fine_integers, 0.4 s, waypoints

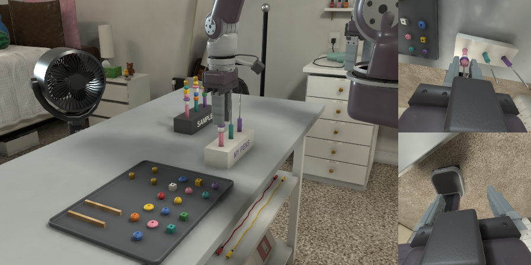R 313 -270 997, 0 0 -100, 0 -100 0, 94. L 450 165 905, -2 1 -100, 31 -95 -1, 25. Base. Camera -163 826 1206, 68 -65 -35, -69 -72 -1
31318,-27040,99701,-31406,0,30,9400,44974,16471,90533,-30909,-4876,223,2475,0,0,0

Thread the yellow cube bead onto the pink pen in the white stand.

31331,-27033,99701,-31407,0,40,9400,44663,17487,95810,-30914,-4886,195,2475,0,-21,-4
